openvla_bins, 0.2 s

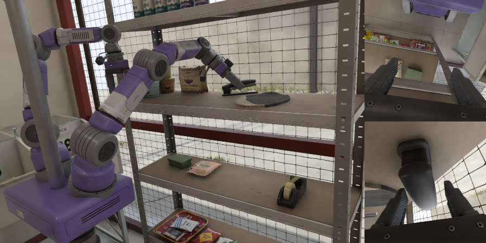R 241 -155 1251, 74 66 11, 10 -27 96, 66. L -248 -122 1200, 11 96 26, -78 -8 62, 94. Camera 1345, -11 -96 -26

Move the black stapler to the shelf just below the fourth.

129 132 129 128 128 128 180 128 128 128 128 128 128 255
